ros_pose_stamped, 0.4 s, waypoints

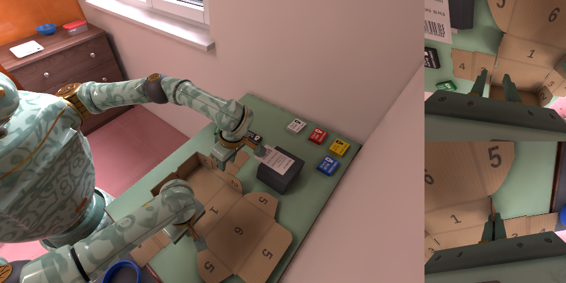R 612 -14 43, -3 3 -100, -45 -89 -1, 2. L 678 193 122, -11 5 -99, -46 -89 0, 35. Base. Camera 775 -197 686, -22 62 -75, 96 27 -6
right_pose: {position: {x: 0.6117, y: -0.0142, z: 0.0430}, orientation: {x: -0.973, y: 0.232, z: 0.019, w: 0.008}}
right_gripper: {position: 0.0021}
left_pose: {position: {x: 0.6775, y: 0.1933, z: 0.1217}, orientation: {x: -0.970, y: 0.234, z: 0.061, w: 0.013}}
left_gripper: {position: 0.0350}
base: {forward: 0.0000, left: 0.0000, turn_left: 0.000}

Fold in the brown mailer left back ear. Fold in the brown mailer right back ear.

right_pose: {position: {x: 0.5988, y: -0.0060, z: 0.0509}, orientation: {x: -0.962, y: 0.225, z: -0.152, w: -0.033}}
right_gripper: {position: 0.0000}
left_pose: {position: {x: 0.6778, y: 0.1932, z: 0.1212}, orientation: {x: -0.970, y: 0.235, z: 0.061, w: 0.013}}
base: {forward: 0.0000, left: 0.0001, turn_left: 0.001}
